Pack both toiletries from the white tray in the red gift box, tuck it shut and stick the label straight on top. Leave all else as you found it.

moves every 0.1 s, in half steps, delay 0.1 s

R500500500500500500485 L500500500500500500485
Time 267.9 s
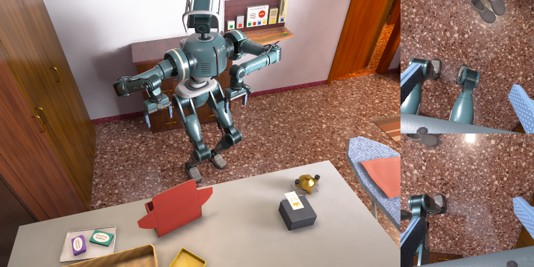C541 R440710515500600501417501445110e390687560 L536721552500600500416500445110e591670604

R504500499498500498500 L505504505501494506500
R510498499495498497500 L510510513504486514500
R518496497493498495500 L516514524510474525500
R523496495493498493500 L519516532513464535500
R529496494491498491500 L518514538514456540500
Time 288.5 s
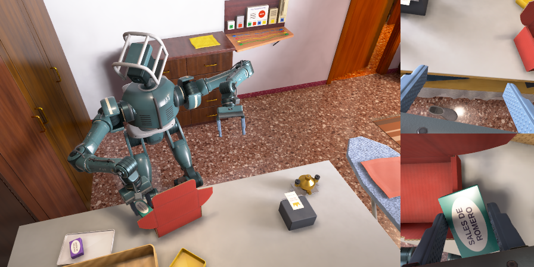C541 R440733407512598484420500440050e370704449 L526707481506570429400500491095e552684588

R604500539499520498500
R602506540499518498500
R597512537500516500500e585494512
R583520531e573496513
R564522524e550500512
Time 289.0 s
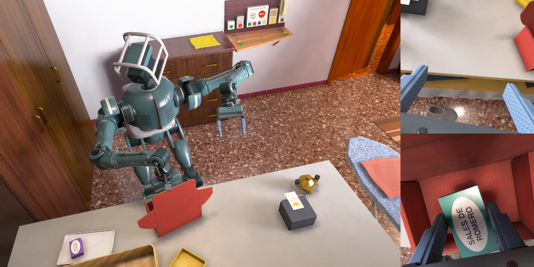C541 R465736417509598482412499453050e392703451 L526708481506571429400500491095e551684588

R534516515
hold
R500502500
hold
R500502500
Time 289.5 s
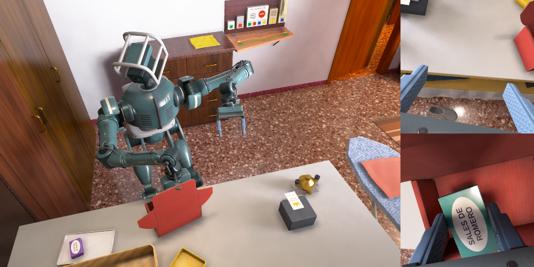C541 R470738419509598482412499453050e396703452 L526707481506570429400500491095e552684588

R500518500
R499540498
R496560495500502500500
R496570495
R499564496
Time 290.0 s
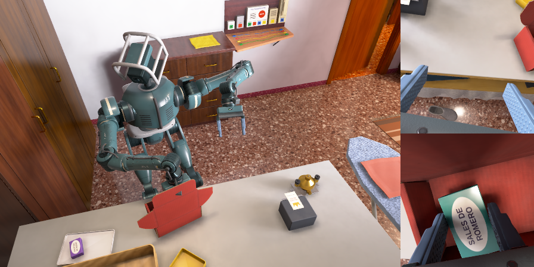C541 R469747418509598482412500453050e395707451 L526707481506570429400500491095e552684588

R500548500
R500534500
R500526500499500498513
R500516500
hold
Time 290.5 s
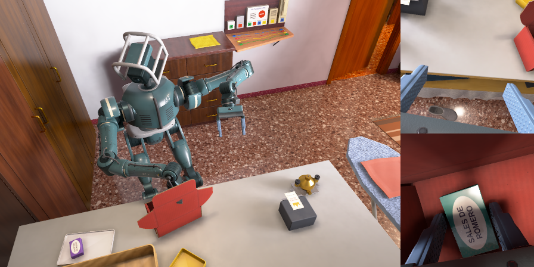C541 R469758418510598482412500453063e393715451 L526707481506570429400500491095e552684588

hold
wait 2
R498472501
R497442503
R495412506
R491402505501500502510e502446499 Le500502500
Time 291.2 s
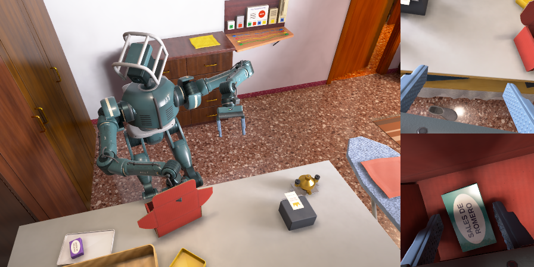C541 R469750418510598482412500453063e393710451 L526707481506570429400500491095e552684588

R469408495e480448498
R440432483
R415462469
R402488461
R397502458
